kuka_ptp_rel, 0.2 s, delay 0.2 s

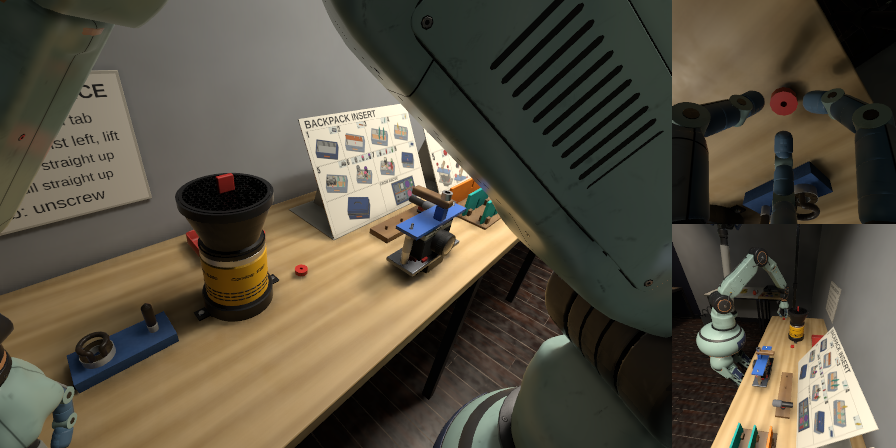R joints -47 38 98 -8 39 32, 333 392 862, -1 1 -100, 93 35 -1, 39, tips 0 -27 146, 23 14 147, -24 13 147. Torso joints 270. Base. Camera 35 284 1278, 59 -60 -53, -68 -73 7

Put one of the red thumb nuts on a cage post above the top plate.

PTP_REL {A1 0.11, A2 1.06, A3 -0.05, A4 -0.18, A5 -1.02, A6 0.12}
GRIP(38.7)
